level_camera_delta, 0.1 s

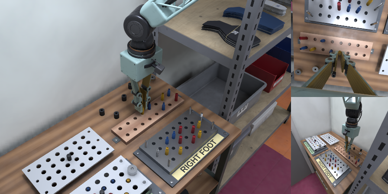R -5 779 807, 0 100 0, -71 0 -70, 10. Base. Camera 1688, 1 68 74, 100 -1 0

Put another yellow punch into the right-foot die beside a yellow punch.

R504481499500500500497 B500500500
